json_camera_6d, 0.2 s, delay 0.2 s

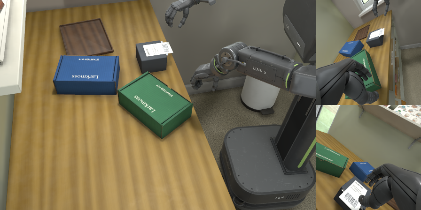R 72 -328 1354, -27 83 48, -85 2 -52, 31, tips 13 18 104, 18 61 105, 3 61 106, -11 62 102, -23 64 92. L 166 -66 1132, 11 67 73, 83 35 -44, 36, tips 13 -15 104, 17 -64 106, 4 -64 105, -10 -64 103, -23 -66 92. Base. Camera 958, 1 -67 -74
{"right": {"position": [0.072, -0.328, 1.354], "rotation": [0.445, 0.551, -0.706, -0.854, 0.024, -0.520], "gripper": 0.031, "thumb": [0.013, 0.018, 0.104], "index": [0.018, 0.061, 0.105], "middle": [0.003, 0.061, 0.106], "ring": [-0.011, 0.062, 0.102], "little": [-0.023, 0.064, 0.092]}, "left": {"position": [0.166, -0.066, 1.132], "rotation": [0.553, -0.654, 0.516, 0.825, 0.348, -0.445], "gripper": 0.036, "thumb": [0.013, -0.015, 0.104], "index": [0.017, -0.064, 0.106], "middle": [0.004, -0.064, 0.105], "ring": [-0.010, -0.064, 0.103], "little": [-0.023, -0.066, 0.092]}, "base": [0.000, 0.000, 0.000]}

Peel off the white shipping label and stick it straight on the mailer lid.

{"right": {"position": [0.086, -0.306, 1.376], "rotation": [0.383, 0.595, -0.707, -0.828, -0.118, -0.548], "gripper": 0.031, "thumb": [0.013, 0.018, 0.104], "index": [0.018, 0.061, 0.105], "middle": [0.003, 0.062, 0.106], "ring": [-0.011, 0.061, 0.102], "little": [-0.023, 0.064, 0.092]}, "left": {"position": [0.165, -0.066, 1.133], "rotation": [0.554, -0.654, 0.515, 0.825, 0.347, -0.445], "gripper": 0.036, "thumb": [0.013, -0.015, 0.104], "index": [0.017, -0.064, 0.106], "middle": [0.004, -0.064, 0.105], "ring": [-0.010, -0.064, 0.103], "little": [-0.023, -0.066, 0.092]}, "base": [0.000, 0.000, 0.000]}
